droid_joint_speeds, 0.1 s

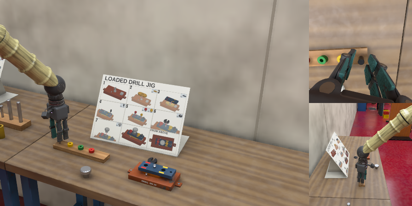R joints 143 -10 -20 108 30 -42 5, 709 -317 63, 1 0 -100, 62 78 0, 34. Torso joints 550. Base. Camera -684 -875 875, 91 10 -41, 11 -99 2

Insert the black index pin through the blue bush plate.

[-0.03, 0.02, 0.01, 0.00, -0.01, 0.03, 0.00, 0.69, -0.009, 0.000, 0.000, 0.00]
